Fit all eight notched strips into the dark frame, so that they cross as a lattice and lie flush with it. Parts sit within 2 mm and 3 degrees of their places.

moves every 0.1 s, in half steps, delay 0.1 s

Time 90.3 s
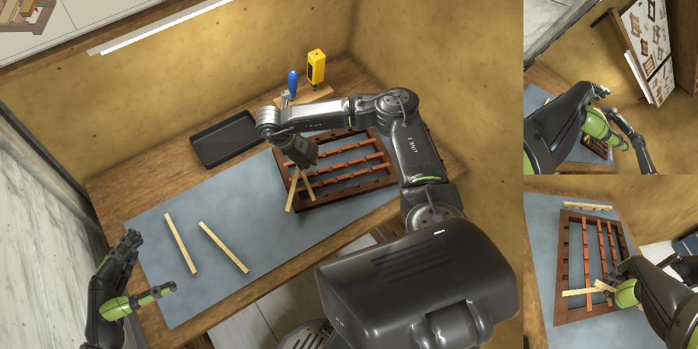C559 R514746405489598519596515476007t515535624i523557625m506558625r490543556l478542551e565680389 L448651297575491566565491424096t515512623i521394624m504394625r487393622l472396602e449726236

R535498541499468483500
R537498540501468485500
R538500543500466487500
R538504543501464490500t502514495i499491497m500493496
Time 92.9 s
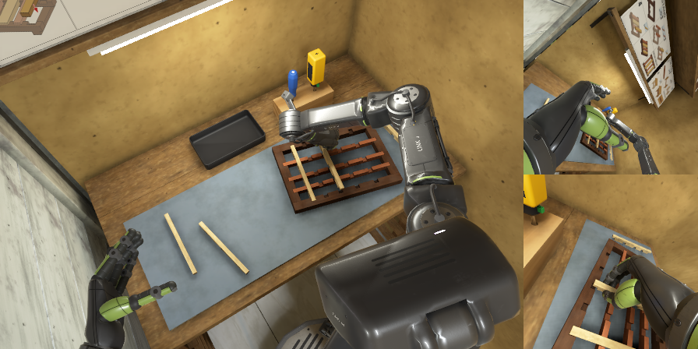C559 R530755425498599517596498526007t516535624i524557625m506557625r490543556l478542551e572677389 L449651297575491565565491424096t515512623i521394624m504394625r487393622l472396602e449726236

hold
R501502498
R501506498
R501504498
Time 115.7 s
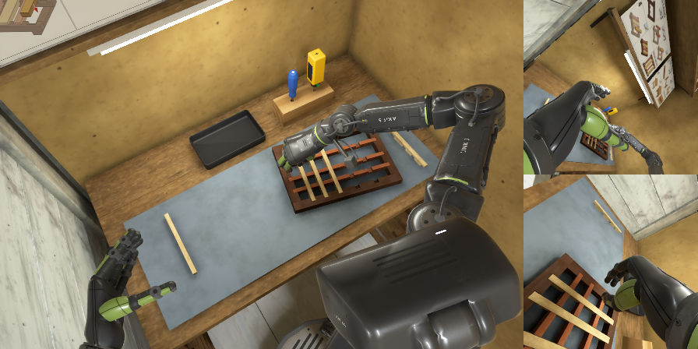C559 R506746398483596522408492463018t515530624i523563625m506564625r490541564l478540557e604670381 L448651297575491566565491424096t515512623i521394624m504394625r487393622l472396602e450725236

R421498440506496515500i501501501e451510521
R419496441504496514500r500500502
R419498441501496511500
R420496443495496509500l501499501
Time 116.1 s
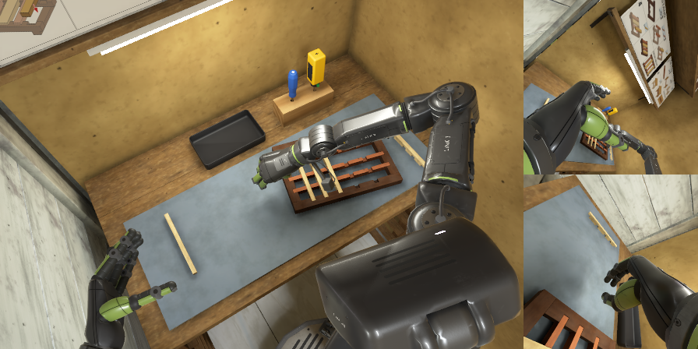C559 R488745385473593524410485459019t515530624i524564626m506564625r490541566l478540559e593673385 L449651297575491565565491424096t515512623i521394624m504394625r487393622l472396602e449726236

R420498443492496506500
R419498445489494501500e423530510
R419496447485492495500
R417496447482490490500
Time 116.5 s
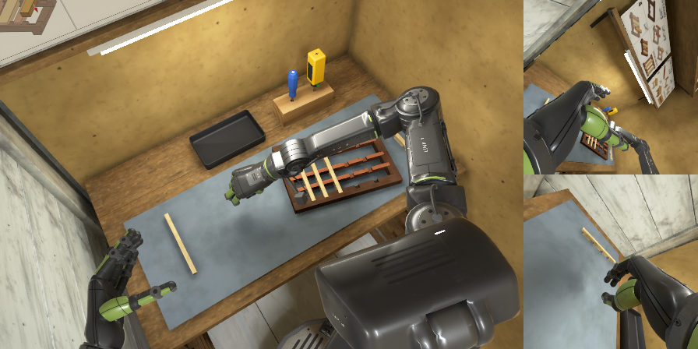C559 R469745372470594516412480457019t515530624i524564626m506564625r490540566l479539560e577679388 L448651297575491566565491424096t515512623i521394624m504394625r487393622l472396602e449726236

R415496446482490485500
R415496446484492480500
R415496446484492478500e382502479
R415500446482492477500e378504467
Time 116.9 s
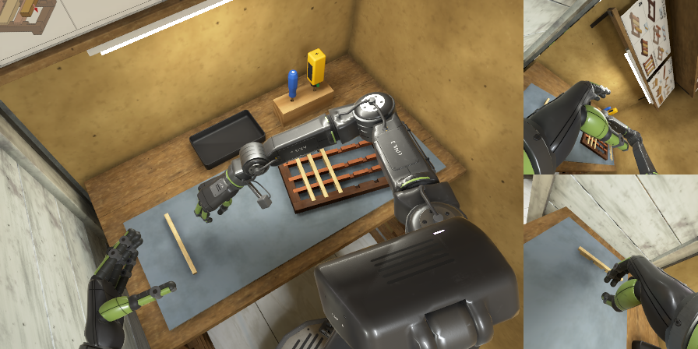C559 R448745359485599499413486452019t515530624i524564626m506564625r490540566l479539560e547681387 L448651297575491566565491424096t515512623i521394624m504394625r487393622l472396602e449726236

R416506448485492476500
R424516451488494479500
R437528456489496482500
R455532470494498487500
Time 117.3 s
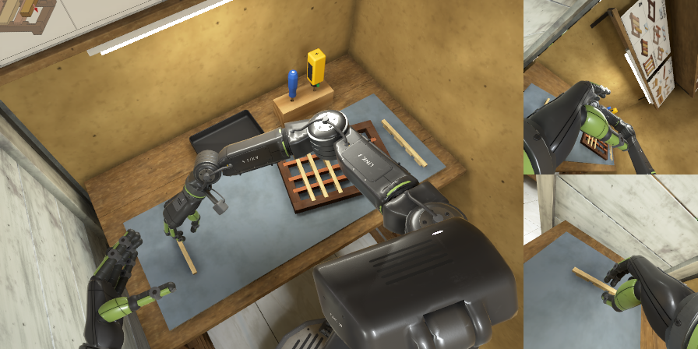C559 R433748349500599489414495449019t515530624i524564626m506564625r490540566l479539560e528684378 L448651297575491566565491424096t515512623i521394624m504394625r487393622l472396602e449726236

R472534482497498491500
R490526492
R499518497
hold
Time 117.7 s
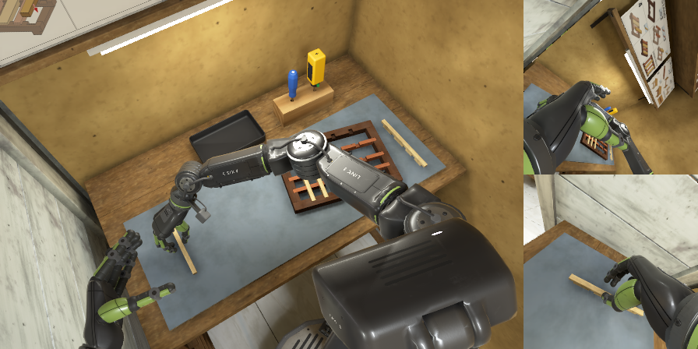C559 R428756345507599487414499448019t515530624i524564626m506564625r490540566l479539560e517689369 L448651296575491565565491424096t515512623i521394624m504394625r487393622l472396602e449726236

R502500501
hold
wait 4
R506498502
hold
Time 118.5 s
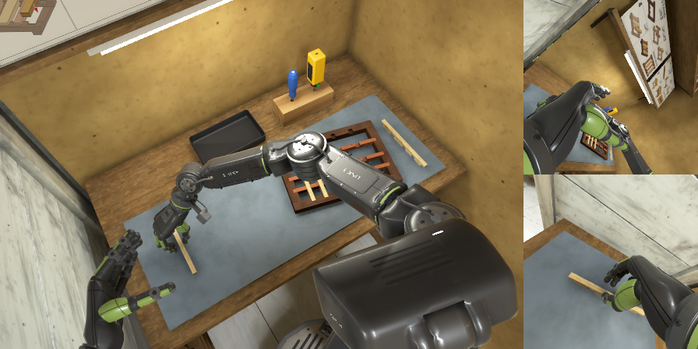C559 R428756345507599487414499448019t515530624i524564626m506564625r490540566l479539560e517689369 L448651297575491565565491424096t515512623i521394624m504394625r487393622l472396602e449726236

hold
hold
R503506499
R502516501
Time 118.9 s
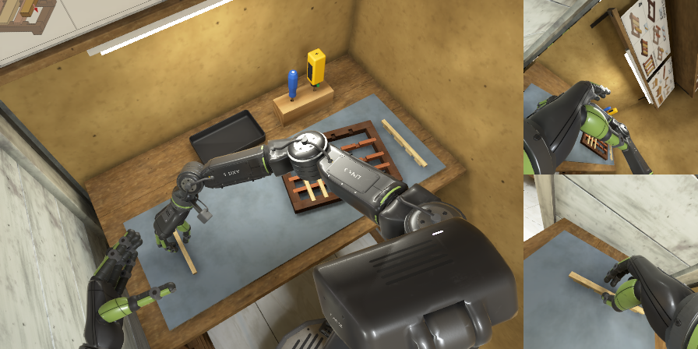C559 R428756346507599487414499448019t515530624i524564626m506564625r490540566l479539560e517689369 L448651297575491565565491424096t515512623i521394624m504394625r487393622l472396602e450726236

R502520501
R503520499
R503516499
R502510501t500504501i500494500m500496501
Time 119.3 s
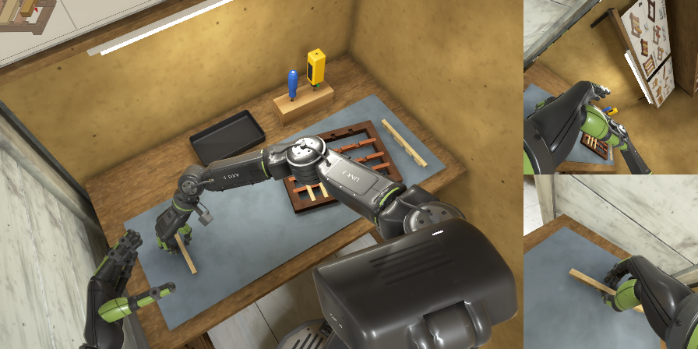C559 R428760346507599487414499448019t515530624i524564626m506564625r490540566l479539560e517692367 L448651297575491565565491424096t515512623i521394624m504394625r487393622l472396602e450726236

R503506499
Rt500504500i500493499m500495500
Rt500506500i500493500m500494500
R504498501t500501500i499498500m500494500
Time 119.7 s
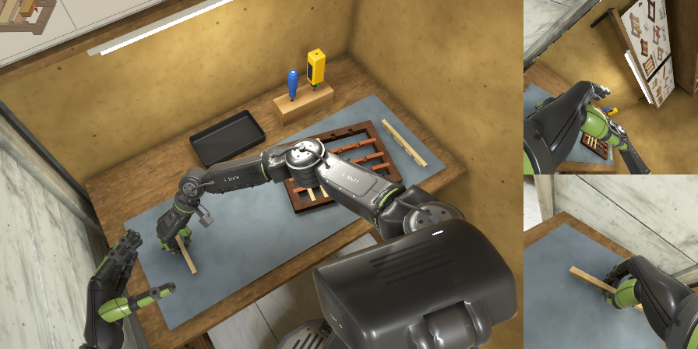C559 R428762346507599487414499448010t515533625i524558626m506559626r490540566l479539560e516693366 L448651297575491565565491424096t515512623i521394624m504394625r487393622l472396602e450726236

Rt500502499i499498499m500499499
Rt501508497i499496498m500498498r500500499l500500499
Rt502515495i499493497m500496497r500500497l500500497
Rt502518494i498491497m500493497l501500497
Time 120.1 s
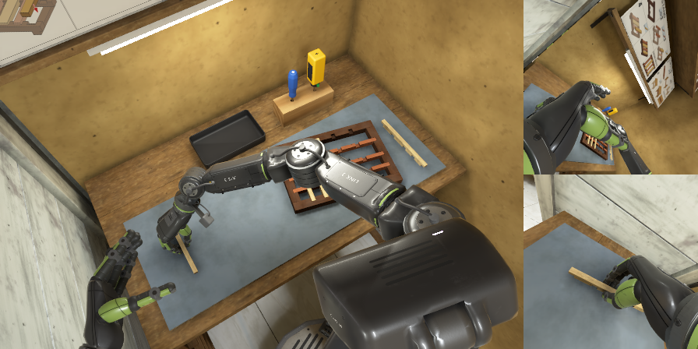C559 R428762346507599487414499448009t515533625i524557626m506558625r490540566l479539560e516693367 L448651297575491565565491424096t515512623i521394624m504394625r487393622l472396602e450726236

R503496499r500500497
R503486499r500500497l501501497
R504472499
R506454500r500500497l500500498
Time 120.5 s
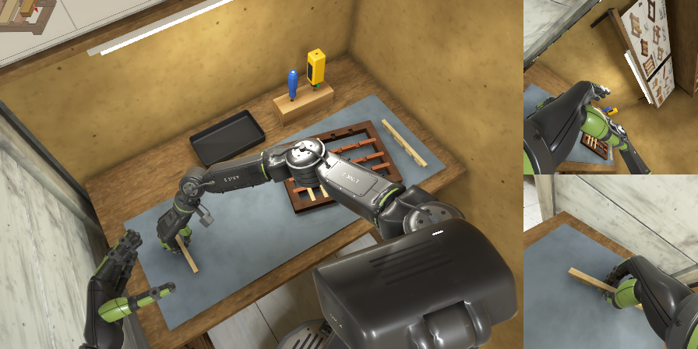C559 R428762346507599487414499448007t515535624i524557626m506557625r490540563l480539556e517693367 L448651297575491565565491424096t515512623i521394624m504394625r487393622l472396602e450726236

R506442502500498500500r500500497l500500498
R511440506497494501500
R520444511497488503500r500501497l500501498
R533460515497478503500
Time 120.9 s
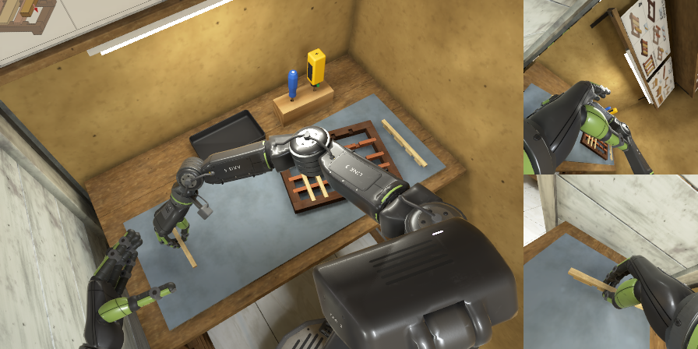C559 R429751347506599487415498447007t515535624i524557626m507557625r491540559l479540553e519687371 L448651297575491565565491424096t515512623i521394624m504394625r487393622l472396602e450726236

R541476522497472503500
R548492527497468503500m499492496r499501499l500501499
R552496528497464503500
R554498529497464501500
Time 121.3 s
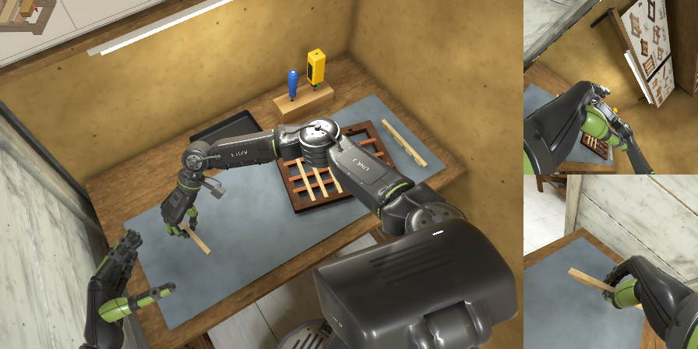C559 R437745351507599486428495431007t515535624i524557626m506557625r490541557l479541552e524686375 L448651297575491565565491424096t515512623i521394624m504394625r487393622l472396602e450726236

R552498528500464500500m500493497r500501499l500501499
R552498528503464497500
R551496525506464496500
R549498525510466495500
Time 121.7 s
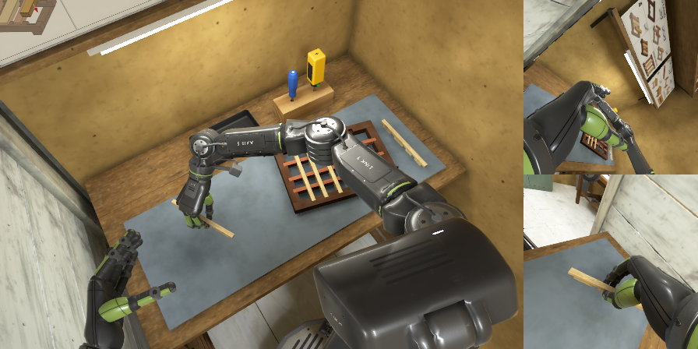C559 R449745358510599489450495414007t515535624i524557626m506557625r490542556l478542551e527686377 L448651297575491565565491424096t515512623i521394624m504394625r487393622l472396602e450726236

R549498525513466494500
R547498522517468493500
R546498520519470494500
R544498519523470495500
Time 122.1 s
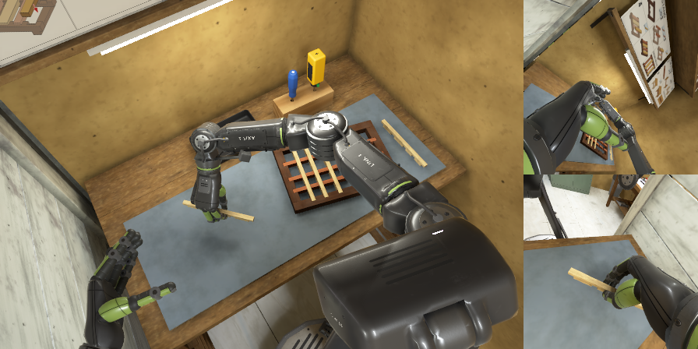C559 R459745364516599502473506404007t515535624i524557626m507557625r490542556l478542551e528683378 L448651297575491565565491424096t515512623i521394624m504394625r487393622l472396602e450726236

R542498518525470496500
R542498518525472496500
R541498516524474498500
R541498516523474499500
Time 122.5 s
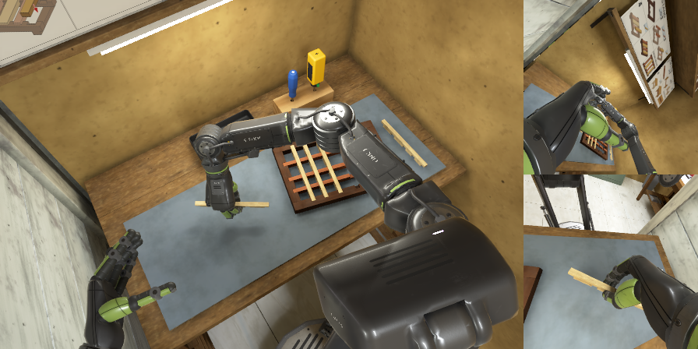C559 R469745369517596523496524403007t515535624i524557626m507557625r490542556l478542551e531679381 L448651297575491565565491424096t515512623i521394624m504394625r487393622l472396602e450726236

R541498516525472502500
R543500517525472502500
R544500519524472504500
R546500520521472505500
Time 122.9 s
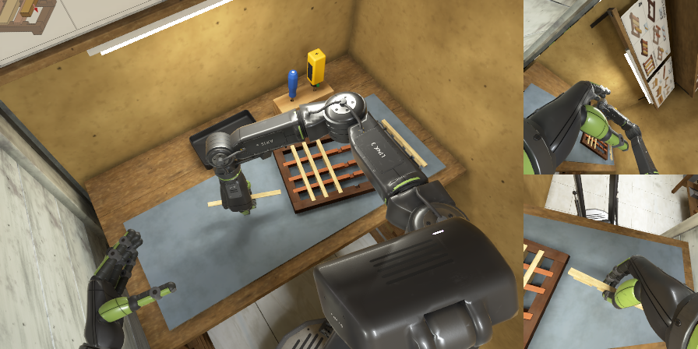C559 R479746375507588546518544412007t515535624i524557626m507557625r490542556l478542551e540674385 L448651297575491565565491424096t515512623i521394624m504394625r487393622l472396602e450726236

R547498522520470504500
R551498524515468505500
R553500524513466504500
R554500527508466503500
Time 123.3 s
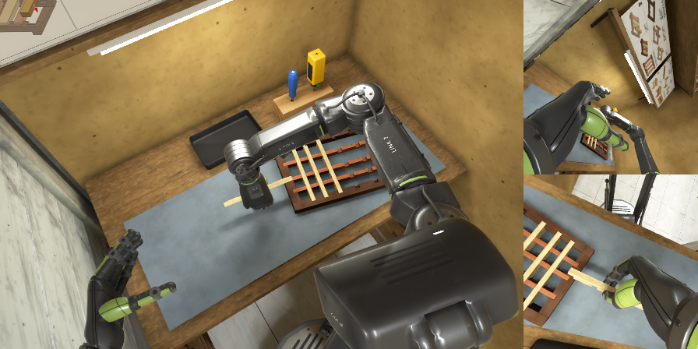C559 R489746381491581558535557426007t515535624i524557626m507557625r490542556l478542551e552672389 L448651297575491565565491424096t515512623i521394624m504394625r487393622l472396602e449726236

R556498529502466501500
R553496531497466497500
R553496531492464493500
R549496529489466490500
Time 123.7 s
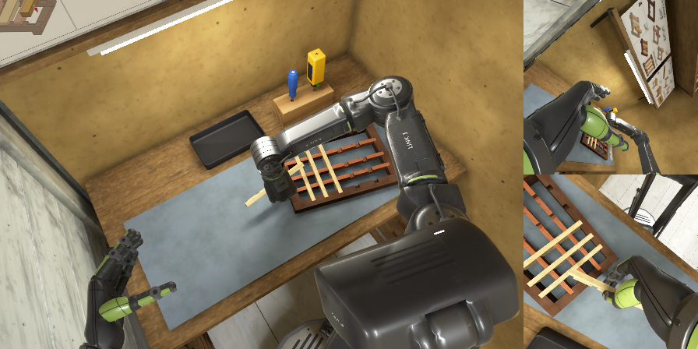C559 R499746387478580555551558437007t515535624i524557626m507557625r490542556l478542551e562671390 L448651297575491565565491424096t515512623i521394624m504394625r487393622l472396602e449726236

R545496528487470487500
R544496527487470483500e519488500
R542496525487470481500
R538496524487472481500
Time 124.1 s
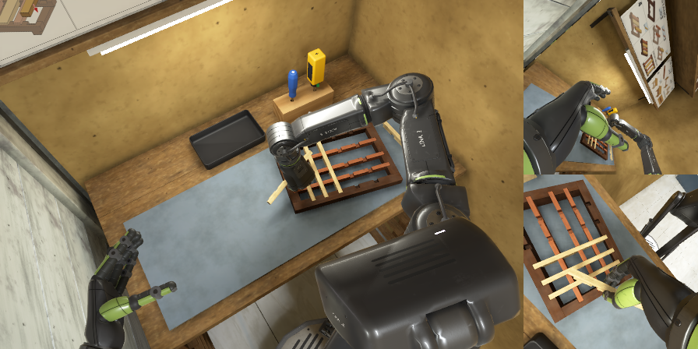C559 R509746393474587541571546447007t515535624i524557626m507557625r490542556l478542551e571669390 L449651297575491565565491424096t515512623i521394624m504394625r487393622l472396602e449726236

R537496523488474479500
R537496523489474477500
R535496522489472475500
R537496523491472476500
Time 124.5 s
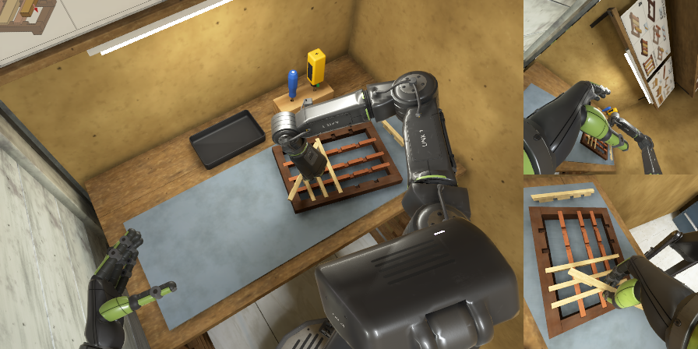C559 R518746398481594527587529460007t515535624i524557626m507557625r490542556l478542551e573669390 L448651297575491565565491424096t515512623i521394624m504394625r487393622l472396602e449726236

R538496524495472477500
R540498524496470480500
R542498525496468482500
R546496526498468482500
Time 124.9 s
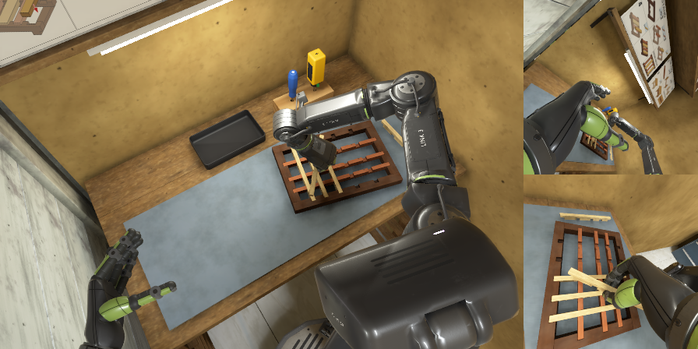C559 R526746404493598519597511480007t515535624i524557626m507557625r490542556l478542551e573668390 L448651297575491565565491424096t515512623i521394624m504394625r487393622l472396602e449726236

R546496526501466485500
R548500527501466490500
R550504527501466492500
R547512524502468494500
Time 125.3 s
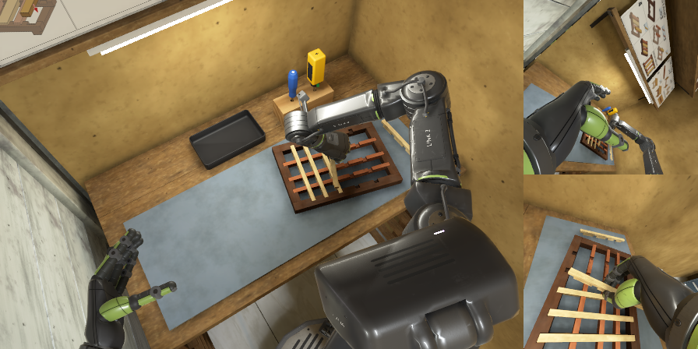C559 R537746410499599517600500505007t515535624i524557626m507557625r490542556l478542551e579668389 L448651297575491565565491424096t515512623i521394624m504394625r487393622l472396602e449726236

R540520520501472498500t502515495i499492497m499492496e534498493
R529526514501480498500
R518526508502486501500
R509522503
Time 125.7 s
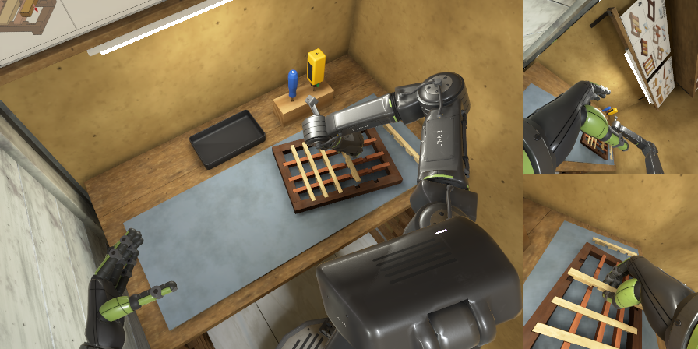C559 R546751416498599517596497528007t515535624i524556626m506557625r490542556l478542551e587668387 L449651297575491566565491424096t515512623i521394624m504394625r487393622l472396602e450726236

R503514499
hold
hold
hold
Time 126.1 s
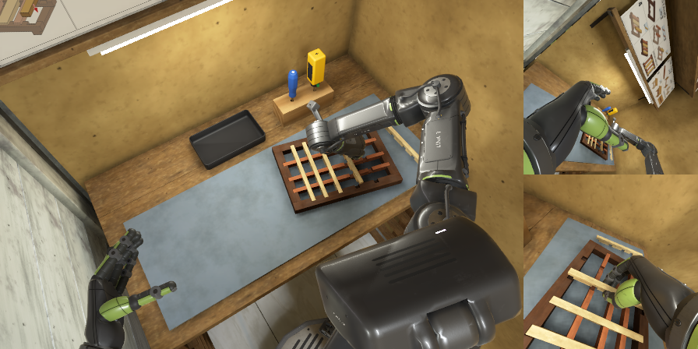C559 R547754416498598517596497529007t515535624i524556626m506557625r490542556l478542551e587669387 L448651297575491565565491424096t515512623i521394624m504394625r487393622l472396602e450726236

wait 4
R499498496
hold
R499496497
R499496497
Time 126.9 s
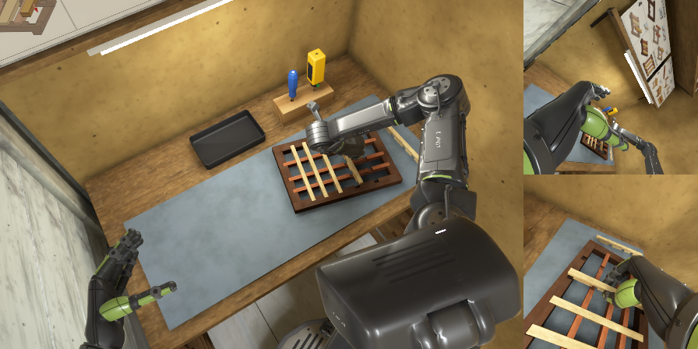C559 R547754416498598517596497529007t515535624i524556626m506557625r490542556l478542551e587669387 L448651297575491565565491424096t515512623i521394624m504394625r487393622l472396602e450726236

hold
hold
R499504497500504500500
R497512497498506499500
hold
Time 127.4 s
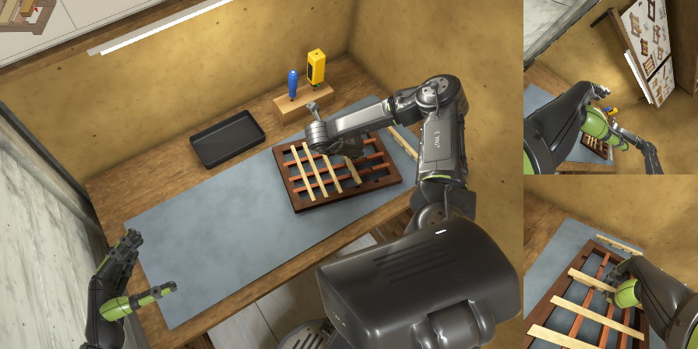C559 R546755416498599517596497527007t515535624i524556626m506557625r490542556l478542551e586669388 L449651297575491566565491424096t515512623i521394624m504394625r487393622l472396602e450726236

R499502497500502500500
R501502498
R501504498
R503504499
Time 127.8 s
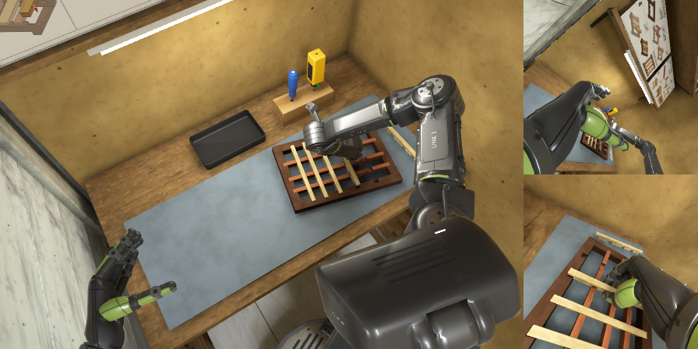C559 R546757416498599517597497526007t515535624i524556626m506557625r490542556l478542551e584670388 L448651297575491565565491424096t515512623i521394624m504394625r487393622l472396602e450726236

hold
R503500497502500501500
hold
R503500499
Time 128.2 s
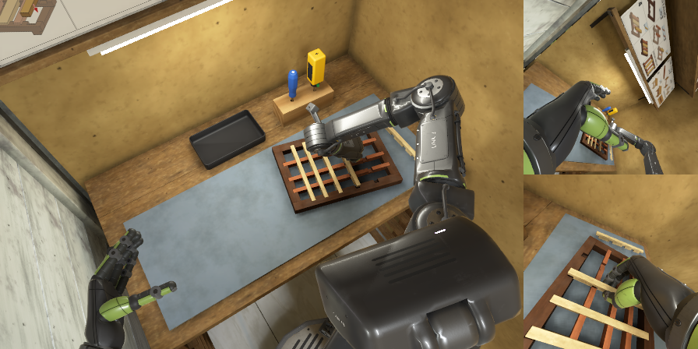C559 R546758416498598517597497526007t515535624i524556626m506557625r490542556l478542551e584670388 L448651297575491565565491424096t515512623i521394624m504394625r487393622l472396602e450726236

R501500498
R499500496502500501500
hold
hold
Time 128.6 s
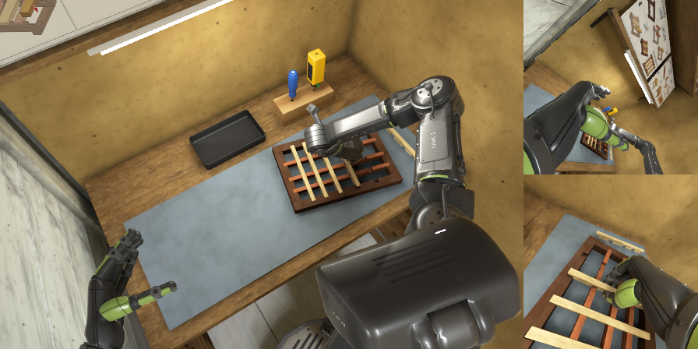C559 R546759416498598518597498526007t515535624i524556626m506557625r490542556l478542551e584671388 L448651297575491566565491424096t515512623i521394624m504394625r487393622l472396602e450726236

R501496498
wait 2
R501500498
R501504498
R501504498
R501502498
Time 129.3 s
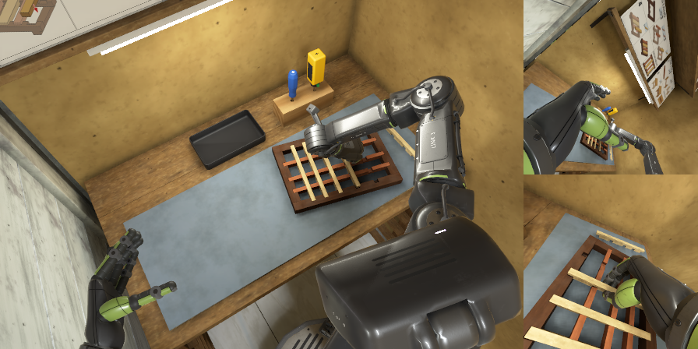C559 R546759416498598518597498526007t515535624i524556626m506557625r490542556l478542551e584671388 L448651297575491566565491424096t515512623i521394624m504394625r487393622l472396602e450726236

R501500496
R501500496
R501502496
hold
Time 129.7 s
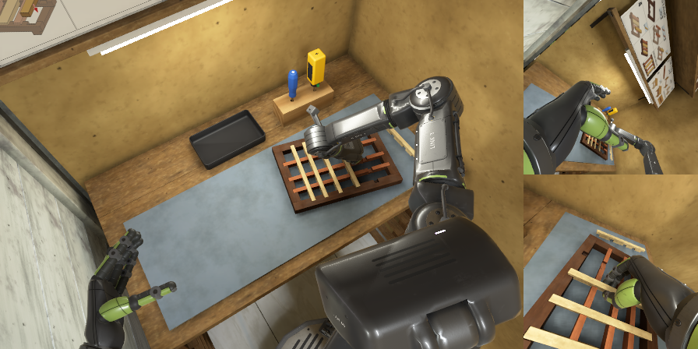C559 R546760416498598518597498526007t515535624i524556626m506557625r490542556l478542551e584671388 L448651297575491566565491424096t515512623i521394624m504394625r487393622l472396602e450726236

R501500496
R501502498
R501504498
R501504498
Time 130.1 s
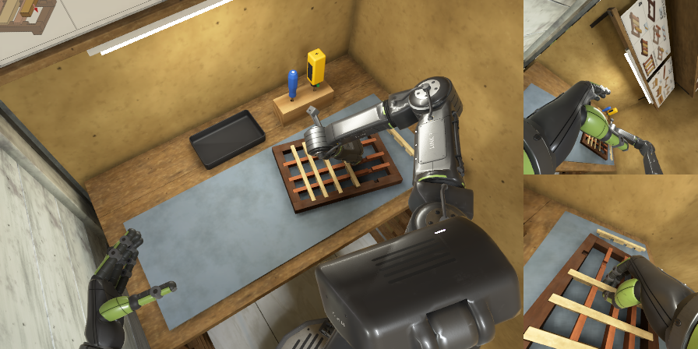C559 R546761416498598518597498526007t515535624i524556626m506557625r490542556l478542551e583671388 L448651297575491566565491424096t515512623i521394624m504394625r487393622l472396602e450726236

R501504498
R501504498
hold
Rt502516495m499493498
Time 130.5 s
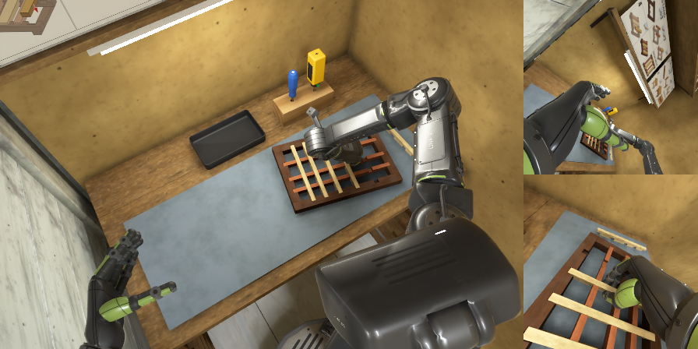C559 R546762416498598518597498526007t515535624i524556625m506557625r490542556l478542551e583672388 L448651297575491565565491424096t515512623i521394624m504394625r487393622l472396602e450726236

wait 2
R501502496t501508498i499496499m500497498
R501500496t501500500i500499500m501500499
Rt500498500i500502500m500502500
R501500498t500496500i500504500m500504500
hold
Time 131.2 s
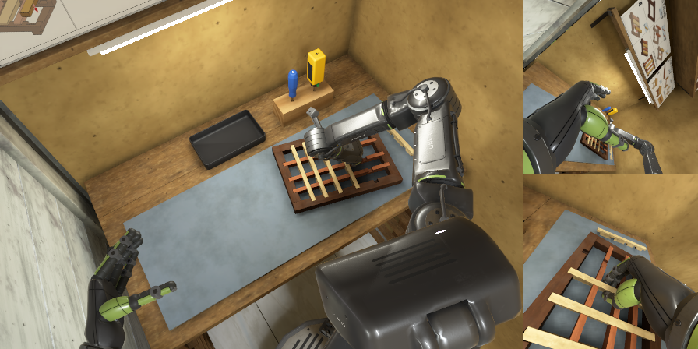C559 R547762416498598518597498526011t515532625i525558626m506559625r490542556l478542551e583672388 L448651297575491565565491424096t515512623i521394624m504394625r487393622l472396602e450726236

hold
Rt500501500i500502500r500500503l500499503
Rt500501500r500499504
R501494498i499501500r500497504l501498506
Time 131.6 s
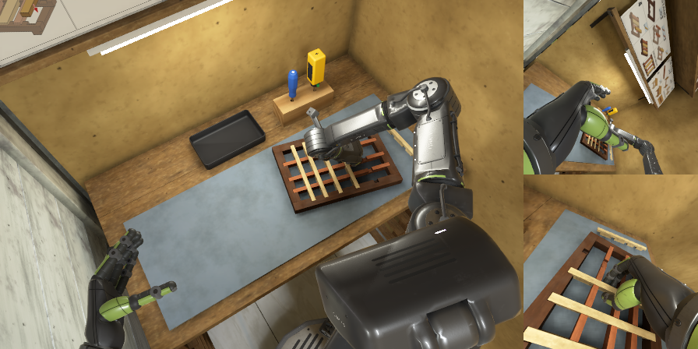C559 R546762416498598518597498526016t515531625i525561626m506562625r490542558l478541552e583672388 L449651297575491565565491424096t515512623i521394624m504394625r487393622l472396602e450726236

R501486498r500498505l500499503
R501474496r500500504l500500503
R501460496r500500504l500500502
R504448499502500501500
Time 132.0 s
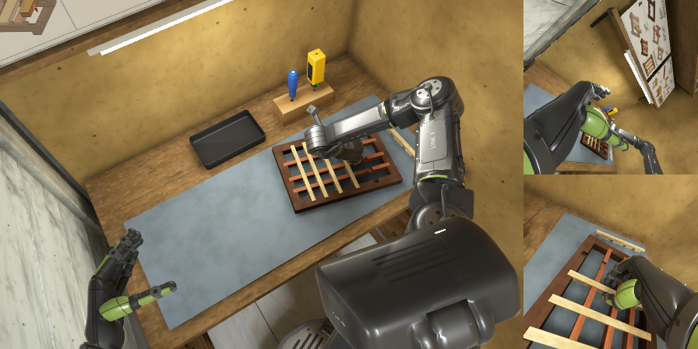C559 R547758416498598518597498526016t515531625i524562626m506562625r490540563l478540557e584671388 L448651297575491565565491424096t515512623i521394624m504394625r487393622l472396602e450726236

R518444502508496501500r500500502l500500501
R537448508515492501500t500499500i500502500m501502500l500500501
R560464516519490500500
R577482522519486500500m500502500
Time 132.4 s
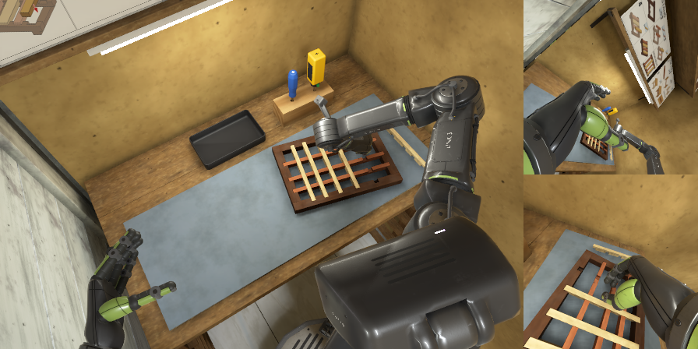C559 R555747418496596527595495530018t515531625i524563626m507563625r490540566l478540558e598668384 L448651297575491565565491424096t515512623i521394624m504394625r487393622l472396602e450726236

R588492526516484497500l501499501
R594496528510484495500
R595500530499484496500
R593504531489484496500
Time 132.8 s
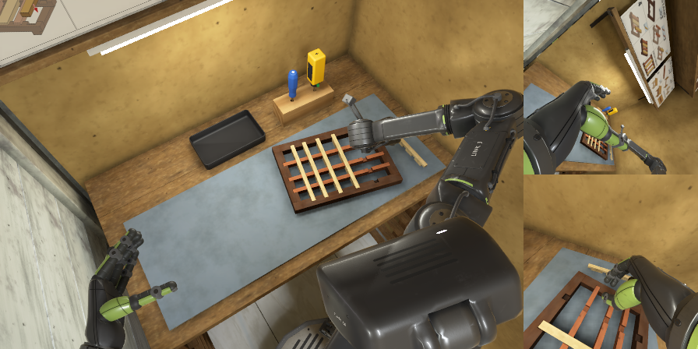C559 R572746424495594533591491540018t515530625i524564626m506564625r490540566l479539559e612669375 L449651297575491565565491424096t515512623i521394624m504394625r487393622l472396602e450726236

R585512531482486496500
R573520527479488499500
R553528518482492502500
R534530512489496502500
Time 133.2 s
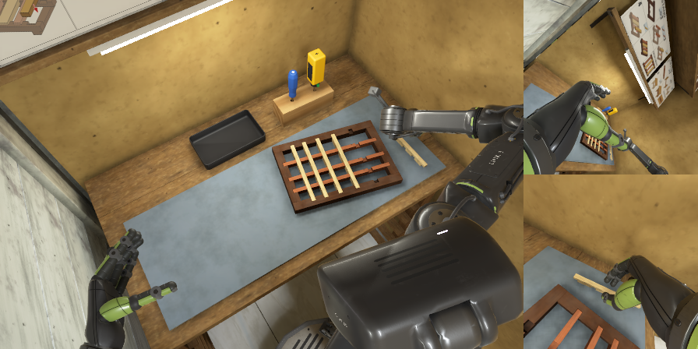C559 R590751431493598519586496550018t515530625i524564626m506564625r490540566l479539559e623668366 L449651297575491566565491424096t515512623i521394624m504394625r487393622l472396602e450726236

R515524505494498500500e497504501
R504516499
R499506497
hold
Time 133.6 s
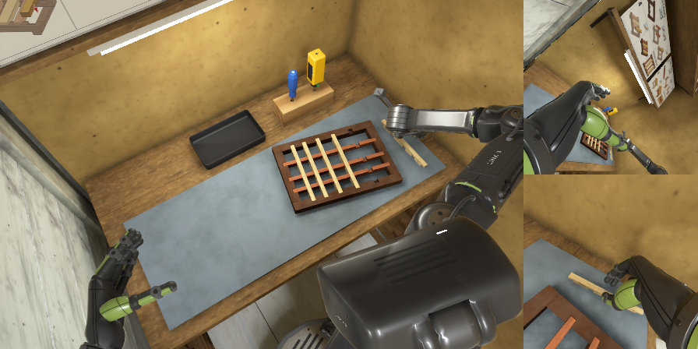C559 R593756432493599514586499552018t515530625i524564626m506564625r490540566l479539559e623669366 L449651297575491566565491424096t515512623i521394624m504394625r487393622l472396602e450726236

hold
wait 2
R501508498
R501518498
R501520498
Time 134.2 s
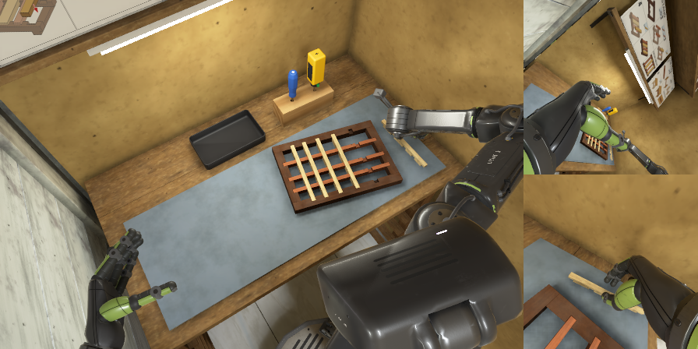C559 R593758432493599515586499551018t515530625i524564626m506564625r490540566l479539559e622669368 L449651297575491566565491424096t515512623i521394624m504394625r487393622l472396602e450726236

R501520498
R501514496
R501510496t500506500i500493500m500495500
R499506497
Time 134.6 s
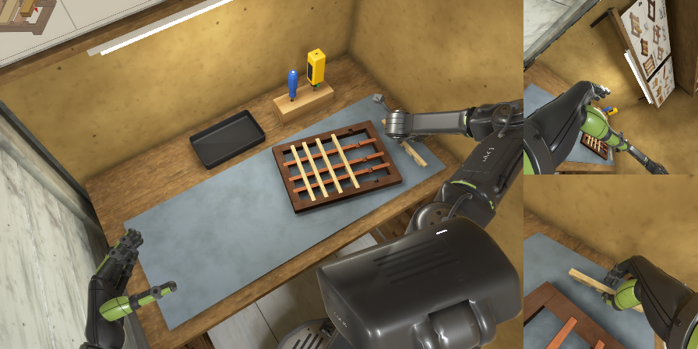C559 R593762432493599515586499551018t515530625i524564626m506564625r490540566l479539559e620669369 L448651297575491566565491424096t515512623i521394624m504394625r487393622l472396602e450726236

Ri500493499m500495500
Rt500501500m500495500
Ri500498499m500495500
R501498498t500505498i499497499m500499499
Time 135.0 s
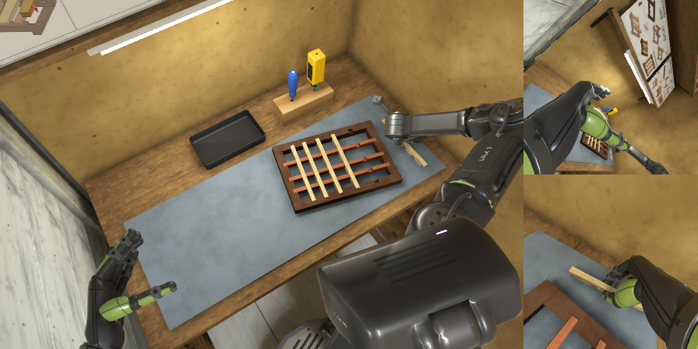C559 R593763432493599515586499552009t515533625i524558626m506558626r490540566l479539559e619669370 L449651297575491566565491424096t515512623i521394624m504394625r487393622l472396602e450726236

Rt501513496i499495498m500498498r500500498l500500498
Rt502518494i498492498m500495497r500500497
Rt502518494i498491497m500493496l501500497
R501494498t502516495r500500497
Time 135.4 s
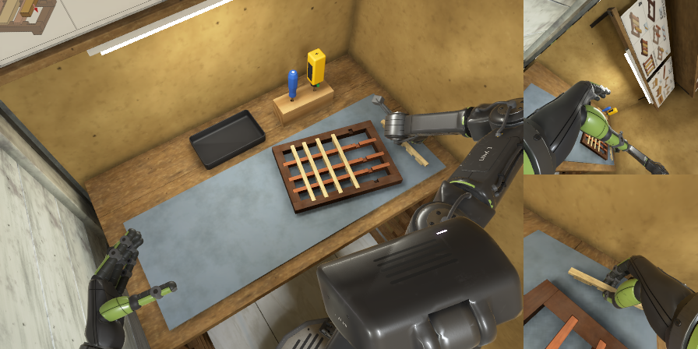C559 R593763432493599515586499551007t515536624i524558626m506558625r490540564l479539558e619669370 L449651297575491565565491424096t515512623i521394624m504394625r487393622l472396602e450726236

R501486498r500500497l501501498
R501472498m499493497l500500498
R499456497r500500497l500500498
R497444495
